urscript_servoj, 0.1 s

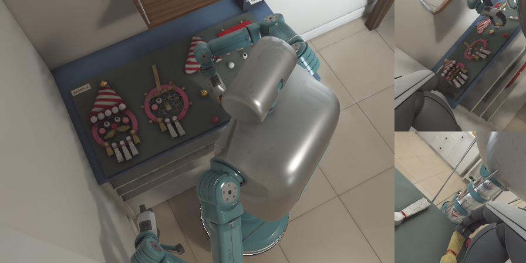R joints 48 44 -70 98 92 -89 -104, 306 -196 64, -1 0 -100, -88 48 1, 59, tips 15 10 124, 23 83 125, 6 83 125. L joints -41 34 78 140 102 -98 -37, 179 409 281, 0 0 -100, -77 64 0, 96, tips 15 12 123, 21 -106 124, 4 -106 125. Torso joints 368. Base. Camera -78 497 1553, 23 -32 -92, -84 -55 -2
servoj([0.8336, 0.7619, -1.2236, 1.7059, 1.6143, -1.5478, -1.8101]) # right
rq_move(99) # right
set_thumb([0.015, 0.010, 0.124]) # right
set_index([0.023, 0.083, 0.125]) # right
set_middle([0.006, 0.083, 0.125]) # right
servoj([-0.7119, 0.5864, 1.3539, 2.4383, 1.7754, -1.7155, -0.6434]) # left
rq_move(0) # left
set_thumb([0.015, 0.012, 0.123]) # left
set_index([0.021, -0.106, 0.124]) # left
set_middle([0.004, -0.106, 0.125]) # left
set_torso([0.368])
set_base([0.000, 0.000, 0.0000])

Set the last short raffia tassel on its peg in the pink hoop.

servoj([0.8873, 0.5928, -1.2273, 1.5538, 1.5943, -1.5662, -1.7835]) # right
rq_move(139) # right
set_thumb([0.015, 0.018, 0.124]) # right
set_index([0.024, 0.078, 0.125]) # right
set_middle([0.006, 0.080, 0.125]) # right
servoj([-0.7118, 0.5856, 1.3537, 2.4377, 1.7754, -1.7155, -0.6442]) # left
